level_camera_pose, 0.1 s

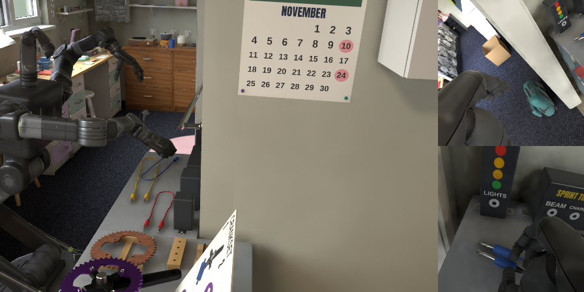R -197 713 1700, 23 89 39, 94 -9 -34, 2, tips 18 34 107, 18 57 108, 6 44 67, -10 40 60, -21 39 54. L -416 448 1998, 0 100 0, -100 0 8, 96, tips 15 12 123, 21 -106 124, 4 -106 125, -13 -107 122, -28 -104 102. Base. Camera 1578, 1 36 93, 100 -4 0
R451678675523589539594491466002t500500500i500500500m500500500r500500500l500500500 L396612750500600500400500508096t500500500i500500500m500500500r500500500l500500500 B500500500

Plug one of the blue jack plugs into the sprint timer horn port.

R452675663527588539583499444000t502519487i504483489m500500497r500501497l500500499 L396612749500600500400500508096
